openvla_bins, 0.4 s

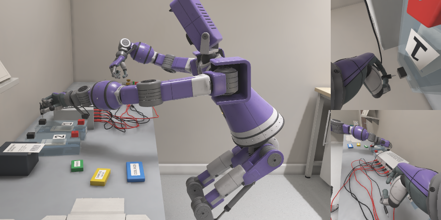R -242 -171 1850, 27 96 -1, -65 18 -73, 10, tips 17 29 107, 18 65 108, 7 44 74, -10 40 66. L -530 4 1400, -87 41 -27, 41 30 -86, 1, tips 16 -34 107, 19 -55 108, 6 -46 62, -10 -43 56. Base. Camera 518, 4 -96 -27

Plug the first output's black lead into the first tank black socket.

128 128 128 128 128 128 26 128 128 128 128 128 128 128 128 128 128 128 128 127 136 131 128 126 134 0 128 130 129 128 127 129 128 129 128 128 129 129 128 128 128
